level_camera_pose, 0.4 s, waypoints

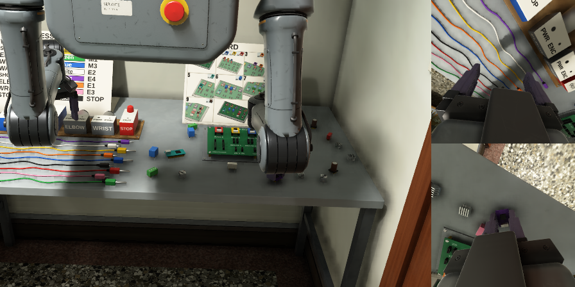R 210 670 1094, 6 100 -7, -78 0 -62, 26. L -442 594 1221, 0 100 0, 76 0 65, 94. Base. Camera 696, 3 47 88, 100 -5 0
R553667523506600493422500438026 L389648555500600500576500565094 B500500500

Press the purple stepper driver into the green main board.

R553659532508600495445500416016 L390648555
